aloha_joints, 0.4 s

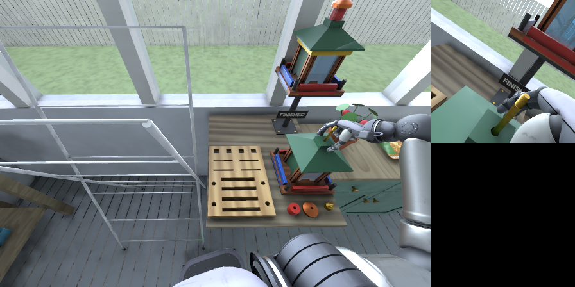R joints 145 121 69 103 -92 -82 6, 358 -476 1026, 11 33 -94, 97 -24 3, 57, tips 12 4 105, 20 74 106, 5 74 105, -8 34 55. Torso joints 773. Base. Head -15 51. Camera 123 -23 1440, 61 -17 -78, -27 -96 0
[2.523, 2.108, 1.196, 1.794, -1.606, -1.435, 0.106, 0.71, 0.012, 0.004, 0.105, 0.020, 0.074, 0.106, 0.005, 0.074, 0.105, -0.008, 0.034, 0.055, 0.773, 0.000, 0.000, 0.000, -0.269, 0.890]

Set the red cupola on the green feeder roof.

[2.542, 1.953, 1.309, 1.715, -1.527, -1.568, 0.109, 0.71, 0.012, 0.003, 0.105, 0.020, 0.074, 0.106, 0.005, 0.074, 0.105, -0.008, 0.034, 0.054, 0.773, 0.000, 0.000, 0.000, -0.268, 0.890]
